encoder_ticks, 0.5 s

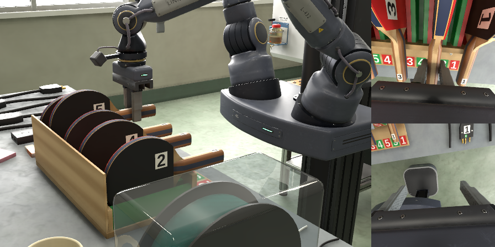R joints -18 7 -3 96 -19 83 19, 395 -205 290, 0 0 -100, 0 -100 0, 110. L joints -23 54 3 69 -22 67 39, 548 1 115, 0 0 -100, 6 -100 0, 23. Torso joints 533. Camera 994 971 460, -49 -81 -33, -86 52 1
1838,2129,2013,3142,1831,2989,2263,110,1784,2660,2081,2836,1792,2815,2494,23,533

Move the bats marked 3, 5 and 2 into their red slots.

1838,2129,2013,3142,1831,2989,2263,110,1791,2685,2075,2852,1787,2772,2498,38,533
